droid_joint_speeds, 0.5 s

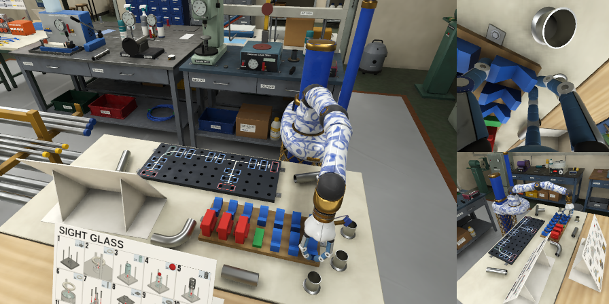R joints -14 72 -36 34 35 69 -6, 754 41 46, 18 -2 -98, 98 0 18, 53, tips 0 -77 145, 11 7 148, -11 7 148. Torso joints 537. Base. Camera 1298 -78 818, -77 -21 -60, -25 97 -1

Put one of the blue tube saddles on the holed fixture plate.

[0.00, 0.00, 0.00, 0.00, 0.00, 0.00, 0.00, 0.75, 0.000, 0.009, 0.006, -0.008, -0.014, -0.005, 0.008, -0.014, -0.005, 0.000, 0.000, 0.000, 0.000]
